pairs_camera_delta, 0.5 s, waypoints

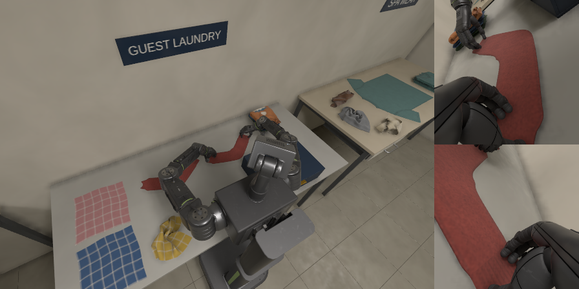R 213 -60 1493, -11 55 83, -99 -9 -7, 37, tips 12 15 104, 18 64 106, 4 64 105, -11 65 102, -23 66 92. L -41 96 1350, -5 63 77, -74 50 -46, 37, tips 13 -15 104, 18 -64 105, 3 -64 105, -10 -65 102, -23 -66 92. Base. Camera 1116, 5 -64 -77

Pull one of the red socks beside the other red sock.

R: position x=-1 y=+2 z=+1 rotation rx=-0.1 ry=+0.0 rz=+0.0 grip=-10 thumb thumb_x=+1 thumb_y=+6 thumb_z=+1 index index_x=+0 index_y=-6 index_z=+0 middle middle_x=+0 middle_y=-5 middle_z=+0 ring ring_x=+0 ring_y=-5 ring_z=+0 little little_x=+0 little_y=-4 little_z=+0 | L: position x=+2 y=-1 z=+2 rotation rx=-0.1 ry=+0.0 rz=+0.0 grip=-9 thumb thumb_x=+0 thumb_y=-5 thumb_z=+0 index index_x=+0 index_y=+4 index_z=+0 middle middle_x=+0 middle_y=+5 middle_z=+0 ring ring_x=+0 ring_y=+5 ring_z=+0 little little_x=+0 little_y=+5 little_z=+0 | base forward=+0 left=+0 turn_left=+0.0
